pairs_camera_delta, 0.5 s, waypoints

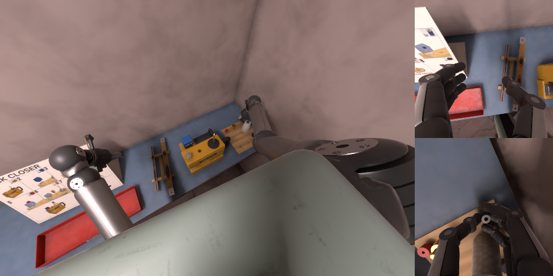R 270 -132 1030, -2 34 94, 99 -9 5, 11, tips 0 -12 144, 23 3 144, 0 16 147, -23 1 144. L -435 94 632, -13 15 98, 94 -28 17, 68, tips 0 44 145, 23 -42 147, 0 -42 147, -23 -42 147. Base. Camera 841, 0 -52 -85

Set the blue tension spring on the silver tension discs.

R: position x=-7 y=-27 z=-52 rotation rx=+0.0 ry=-1.5 rz=-2.4 grip=-11 thumb thumb_x=+0 thumb_y=+6 thumb_z=-2 index index_x=+0 index_y=+0 index_z=+0 middle middle_x=+0 middle_y=-9 middle_z=-3 ring ring_x=+0 ring_y=+0 ring_z=+0 | L: position x=+0 y=+0 z=+0 rotation rx=+0.0 ry=+0.0 rz=+0.0 grip=+1 thumb thumb_x=+0 thumb_y=+1 thumb_z=+0 index index_x=+0 index_y=+0 index_z=+0 middle middle_x=+0 middle_y=+0 middle_z=+0 ring ring_x=+0 ring_y=+0 ring_z=+0 | base forward=+0 left=+0 turn_left=+0.0
